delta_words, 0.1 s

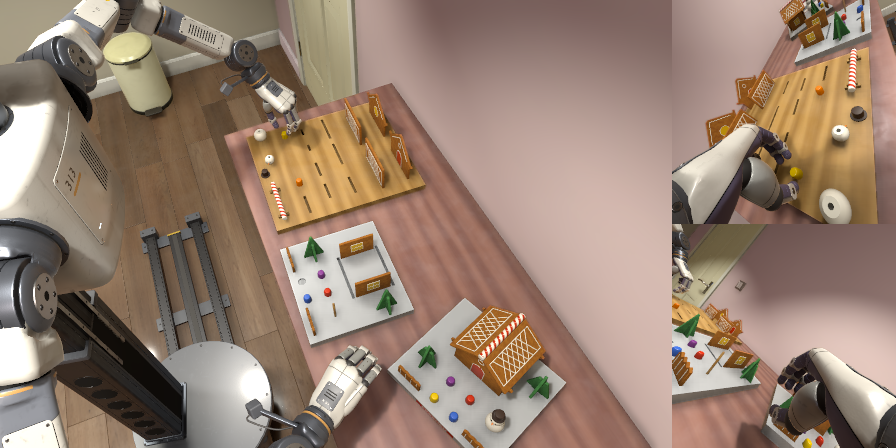R -33 959 360, 38 74 56, 43 -67 61, 30, tips 15 24 124, 21 69 126, 4 69 125, -12 70 122, -27 72 109. L -222 1012 1076, 0 100 0, -88 0 48, 32, tips 15 -23 125, 23 -70 126, 7 -70 125, -10 -41 66, -21 -39 59. Base. Camera 1070, -6 81 59, 100 7 0

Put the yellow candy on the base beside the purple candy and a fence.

R right 0 open 1t500499500i500499500r500501500l500500500 L down 6 close 7t500494500i500505500m499505500r500500500l499500500 B500500500
